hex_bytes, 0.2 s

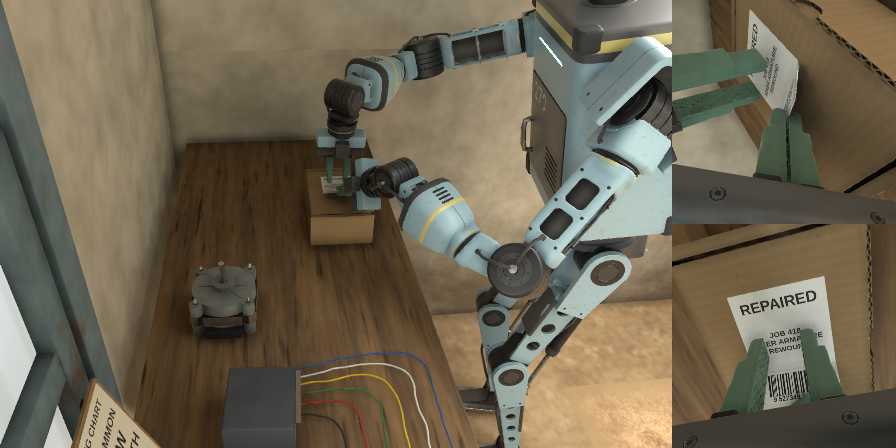R 25 707 1186, -4 100 -1, 99 5 11, 28. L 38 706 1125, -50 57 65, 6 77 -63, 0. Base. Camera 812, 2 58 81, 100 -3 0

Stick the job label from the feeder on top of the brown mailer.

7E07FC88E7F88067FEBFD805815804800800800FF3800800800
